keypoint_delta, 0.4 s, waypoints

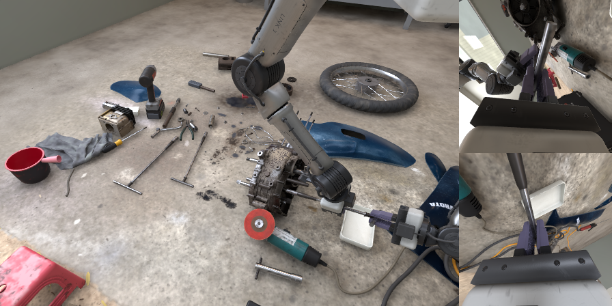R 329 665 486, 41 90 18, 46 -37 81, 9. L 408 640 431, -79 25 56, -13 83 -55, 10. Base. Camera 839, 0 68 74, 100 0 0

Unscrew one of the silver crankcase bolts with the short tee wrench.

R501500501503496507495503493 L501500500511493519489506481 B500500500
